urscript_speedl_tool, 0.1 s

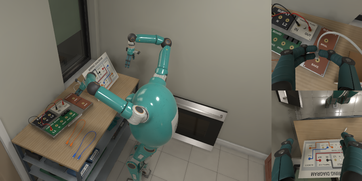R 22 1057 1647, 0 100 0, -38 0 -93, 126, tips 0 -75 146, 12 74 147, -12 74 147. L -413 1229 1391, -57 82 6, 15 3 99, 4, tips 0 12 129, 12 -7 130, -12 -10 131. Base. Camera 1386, 4 64 76, 100 -7 0

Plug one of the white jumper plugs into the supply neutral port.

speedl(in_tool([0.000, 0.000, 0.000, 0.00, 0.00, 0.00]), a=5) # right
rq_move(0) # right
set_thumb([0.000, 0.000, 0.000]) # right
set_index([0.000, 0.000, 0.000]) # right
set_middle([0.000, 0.000, 0.000]) # right
speedl(in_tool([0.135, -0.120, 0.105, 0.41, 0.59, -0.53]), a=5) # left
rq_move(255) # left
set_thumb([0.000, 0.000, 0.000]) # left
set_index([0.000, 0.000, 0.000]) # left
set_middle([0.000, 0.000, 0.000]) # left
set_base([0.000, 0.000, 0.00])
